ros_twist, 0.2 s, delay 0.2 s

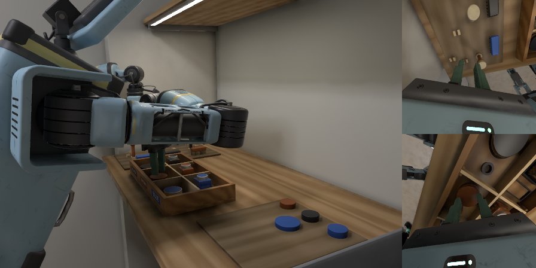R 383 3 59, 0 0 -100, 85 53 0, 36. L 491 353 154, 0 0 -100, -64 -77 0, 24. Base. Camera -85 -843 358, 59 78 -19, 79 -61 -4

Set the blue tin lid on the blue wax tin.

right_twist: {linear: {x: 0.025, y: -0.143, z: 0.090}, angular: {x: 0.00, y: 0.00, z: 0.00}}
right_gripper: {position: 0.036}
left_twist: {linear: {x: 0.000, y: 0.000, z: 0.000}, angular: {x: 0.00, y: 0.00, z: 0.00}}
left_gripper: {position: 0.024}
cmd_vel: {linear: {x: 0.000, y: 0.000}, angular: {z: 0.00}}
